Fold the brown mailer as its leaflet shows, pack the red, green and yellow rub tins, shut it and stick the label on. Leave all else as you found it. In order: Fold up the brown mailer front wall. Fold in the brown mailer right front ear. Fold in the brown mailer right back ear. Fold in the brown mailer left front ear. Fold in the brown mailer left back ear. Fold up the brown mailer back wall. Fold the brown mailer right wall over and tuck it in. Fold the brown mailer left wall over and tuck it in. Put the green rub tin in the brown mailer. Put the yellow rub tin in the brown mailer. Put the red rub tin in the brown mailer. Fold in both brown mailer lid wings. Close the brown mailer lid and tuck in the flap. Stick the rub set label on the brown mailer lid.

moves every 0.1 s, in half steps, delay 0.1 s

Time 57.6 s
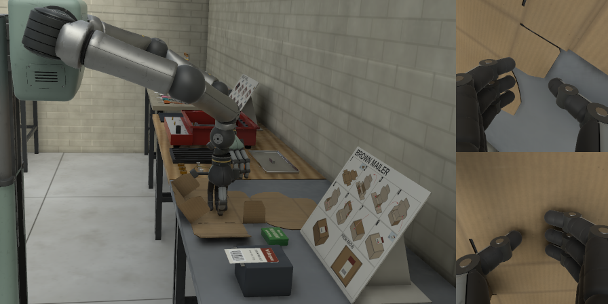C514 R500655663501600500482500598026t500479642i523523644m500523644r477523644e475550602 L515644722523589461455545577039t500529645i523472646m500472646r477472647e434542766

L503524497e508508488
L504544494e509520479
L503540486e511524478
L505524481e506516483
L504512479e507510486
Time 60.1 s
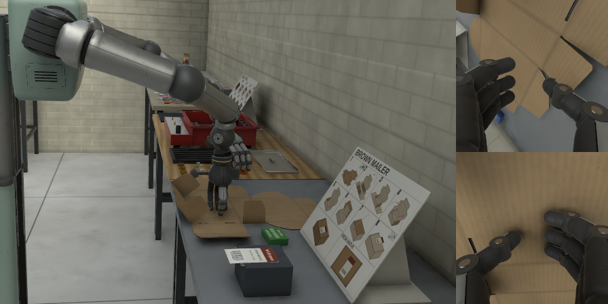C514 R500655663500600499481501598027t500478642i523523644m500522644r477522644e474550603 L516637714532578446461563567031t500521644i523472646m500472646r477472647e427545772

L496548538530500520500t500508501e543486461
L499532520520500511500t500506501e530494473
hold
L502500499503500501500
R492536486
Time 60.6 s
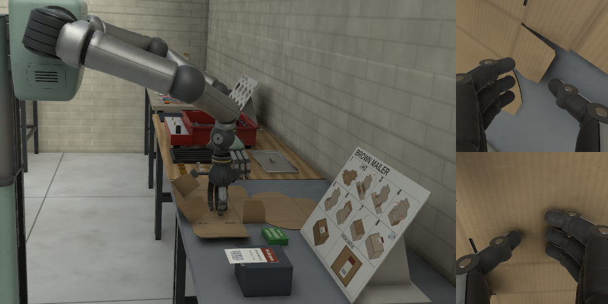C514 R500655663501600500481500598027t500478642i523523644m500523644r477523644e475550602 L515644722524589460455546577039t500529645i523472646m500472646r477472647e434542766

hold
L501504497
L500528496
L501548493
L505538474
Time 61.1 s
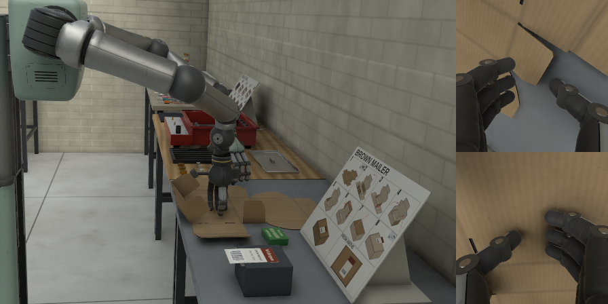C514 R500655663501600500481500598027t500478642i523523644m500523644r477523645e475550602 L515648722523589461455546577039t500529645i523472646m500472646r477472647e435543765

L510512459
L508492460
L504478468
L508460467
L510452455
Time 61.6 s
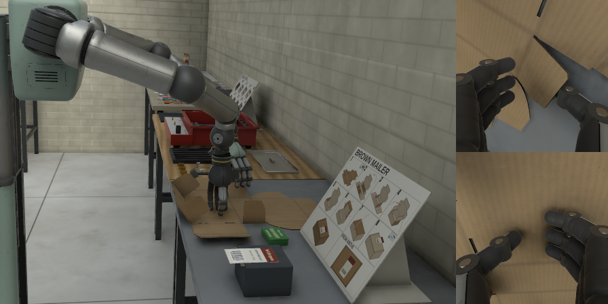C514 R500655663501600500481500598027t500478642i523523644m500523644r477523645e475550602 L516648713523589461455546577040t500530645i523472646m500472646r477472647e437546761

L514458443
L515472436
L514490432e527496465
L512506435t500498500
L513522441
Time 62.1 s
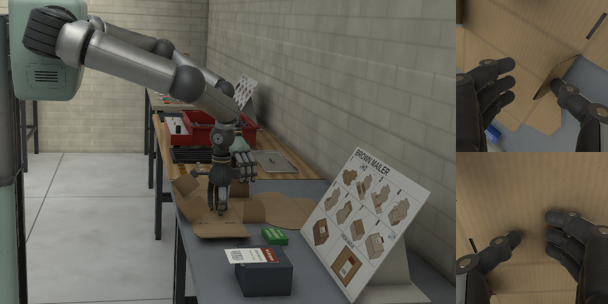C514 R500655663501600500481500598027t500478642i523523644m500523644r477523645e475550602 L519640697523589461455546577041t500531645i523472646m500472646r477472647e442542756

L510534451
L508538462
L505536474
L503528486
L501518493
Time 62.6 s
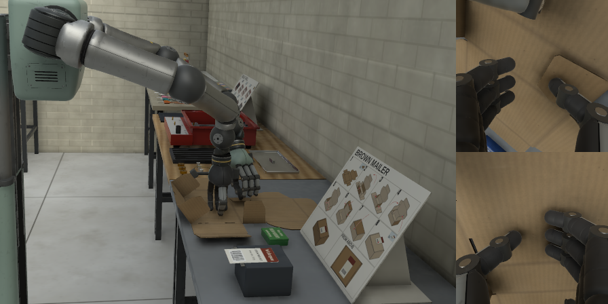C514 R500655663501600500481500598027t500478642i523523644m500523644r477523645e475550602 L521649687523589461455545577038t500528645i523472646m500472646r477472647e446548746

hold
hold
L500486504t500502501
L495460515t500503501
L493446531
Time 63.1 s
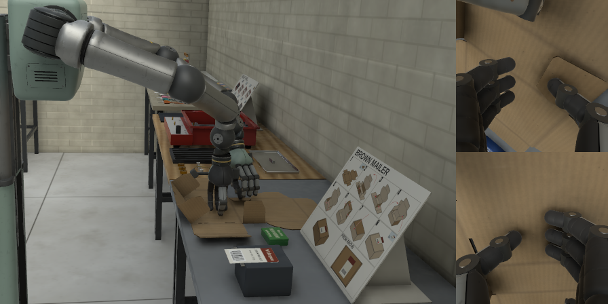C514 R500655663501600500481500598027t500478642i523523644m500523644r477523645e474550602 L521647687523589461455545577038t500528645i523472646m500472646r477472647e446548746

L483446539500506500500t500499500i500501500m500501500r500502500
L475454540509542501500t500497500i500504500m500504500r500504500e504446516
L469464536516578502500t500493498i500503499r500504499e529434480
L473468528519596503500t500482494i500508498m500509498r500509498e544434448
L479476522520598503500t500499500i500501500m500501500r500501500e547440425
